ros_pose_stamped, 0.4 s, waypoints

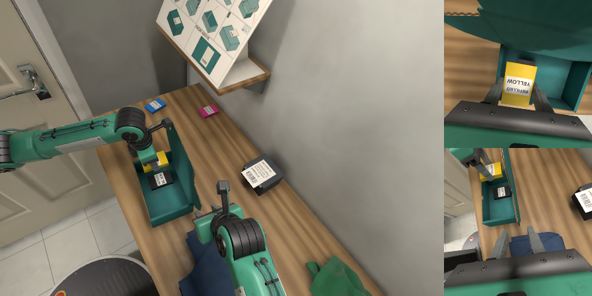R 494 -63 204, 13 58 -80, 97 -26 -2, 38. L 483 208 127, 17 -3 -99, -25 -97 -2, 55. Base. Camera 330 -204 803, 46 37 -81, 75 -64 13
right_pose: {position: {x: 0.4942, y: -0.0630, z: 0.2036}, orientation: {x: -0.754, y: -0.576, z: -0.242, w: 0.201}}
right_gripper: {position: 0.0377}
left_pose: {position: {x: 0.4834, y: 0.2075, z: 0.1272}, orientation: {x: 0.988, y: -0.126, z: 0.086, w: 0.002}}
left_gripper: {position: 0.0547}
base: {forward: 0.0000, left: 0.0000, turn_left: 0.000}

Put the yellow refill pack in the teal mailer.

right_pose: {position: {x: 0.4942, y: -0.0639, z: 0.2036}, orientation: {x: -0.754, y: -0.576, z: -0.242, w: 0.201}}
left_pose: {position: {x: 0.4588, y: 0.0975, z: 0.1014}, orientation: {x: 0.988, y: -0.130, z: 0.085, w: 0.002}}
left_gripper: {position: 0.0512}
base: {forward: 0.0000, left: -0.0001, turn_left: 0.000}
